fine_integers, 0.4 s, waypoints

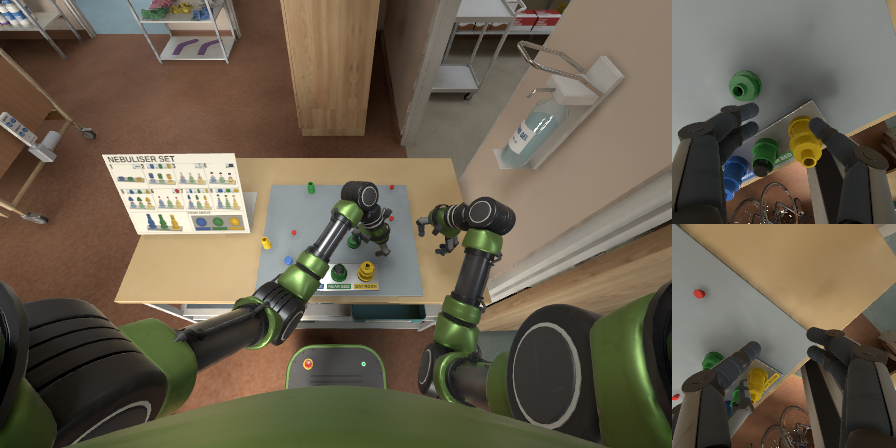R 455 -290 988, 1 0 -100, -72 -70 -1, 51, tips 0 -35 145, 12 33 146, -12 33 147. L 466 -109 926, 4 3 -100, -66 -75 -5, 55, tips 0 37 145, 12 -35 147, -12 -36 146. Base. Head 0 60. Camera 100 -2 1711, 50 0 -87, 0 -100 0
45530,-28960,98770,-28886,12217,-51,5062,0,-3469,14532,1152,3271,14627,-1152,3334,14675,46556,-10883,92605,-29018,10966,-411,5506,0,3653,14516,1152,-3543,14660,-1151,-3584,14639,0,0,0,-5,10501

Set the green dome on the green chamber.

45495,-28930,98781,-28893,12219,-57,5071,0,-3477,14527,1151,3230,14630,-1151,3310,14682,52370,-6859,90508,-31081,2642,-50,5569,0,3681,14504,1152,-3566,14664,-1151,-3624,14643,-2,-18,-3,-16,10503
